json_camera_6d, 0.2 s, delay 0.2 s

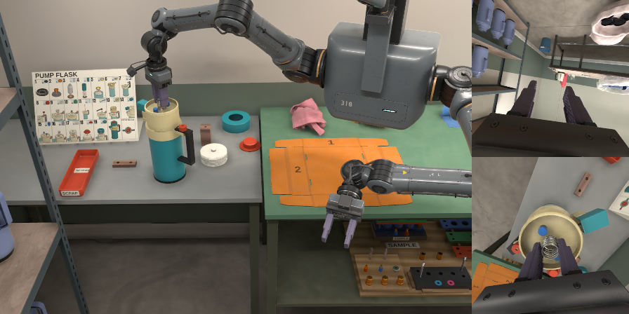R -257 -193 1741, 3 82 57, -61 -44 66, 30. L 266 220 1345, -36 81 -47, 92 21 -34, 49. Base. Camera 1876, -3 -82 -57
{"right": {"position": [-0.257, -0.193, 1.741], "rotation": [-0.792, 0.364, -0.490, -0.610, -0.437, 0.661], "gripper": 0.030}, "left": {"position": [0.266, 0.220, 1.345], "rotation": [0.179, 0.549, 0.816, 0.917, 0.208, -0.341], "gripper": 0.049}, "base": [0.000, 0.000, 0.000]}

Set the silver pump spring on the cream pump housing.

{"right": {"position": [-0.257, -0.193, 1.741], "rotation": [-0.792, 0.364, -0.490, -0.609, -0.435, 0.663], "gripper": 0.045}, "left": {"position": [0.266, 0.219, 1.345], "rotation": [0.179, 0.549, 0.816, 0.917, 0.208, -0.341], "gripper": 0.049}, "base": [0.000, 0.000, 0.000]}
